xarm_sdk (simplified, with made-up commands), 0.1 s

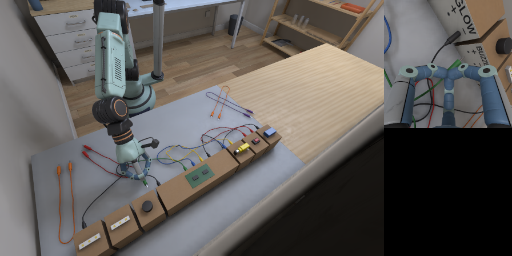R 605 -172 50, 57 1 -82, 39 -88 26, 1, tips 0 -9 133, 7 4 129, -7 6 133. Base. Camera 885 -189 636, -50 38 -78, 54 84 6
arm.set_servo_cartesian([604.6, -172.5, 49.9, 162.6, -30.5, 32.8])
arm.set_gripper_position(7)
arm.move_thumb(0.0, -8.8, 132.6)
arm.move_index(6.8, 3.6, 129.2)
arm.move_middle(-6.6, 6.2, 133.3)
base.move(0.0, 0.0, 0.0)

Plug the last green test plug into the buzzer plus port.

arm.set_servo_cartesian([614.6, -174.1, 48.0, 162.1, -31.0, 32.5])
arm.set_gripper_position(0)
arm.move_thumb(0.0, -2.5, 128.4)
arm.move_index(3.3, 1.8, 127.1)
arm.move_middle(2.4, -0.8, 126.3)
base.move(0.2, 0.0, 0.0)
